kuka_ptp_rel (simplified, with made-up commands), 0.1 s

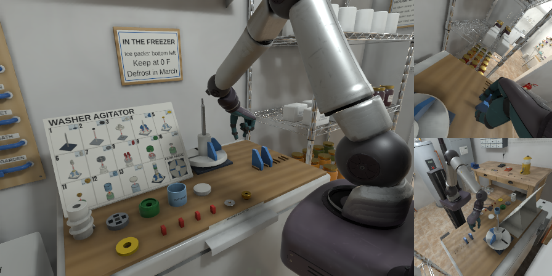R joints -3 30 -13 97 -39 58 117, 522 -177 145, 8 -4 -100, -19 -98 2, 13, tips 15 27 124, 15 67 125, 7 44 73, -10 41 65, -21 39 59. Torso joints 682. Base. Camera -32 487 432, 71 -63 -33, -67 -74 -4

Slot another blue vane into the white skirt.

PTP_REL {A1 2.36, A2 0.51, A3 -0.12, A4 0.16, A5 0.32, A6 -0.46, A7 -3.13}
GRIP(12.7)
SET_middle({middle_x 0.1, middle_y -0.3, middle_z 1.7})
SET_ring({ring_x 0.0, ring_y -0.9, ring_z 0.0})
